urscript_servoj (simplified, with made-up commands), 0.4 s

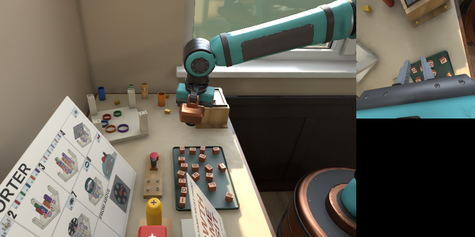R joints 6 12 96 -8 72 -80, 764 -99 102, 0 -13 -99, -98 22 -3, 27. Camera 871 588 572, -7 -82 -56, -100 6 3
servoj([0.0998, 0.2098, 1.6721, -0.1355, 1.2479, -1.4042])
rq_move(193)

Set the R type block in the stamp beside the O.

servoj([-0.0453, 0.2799, 1.6334, -0.0318, 1.2259, -1.1349])
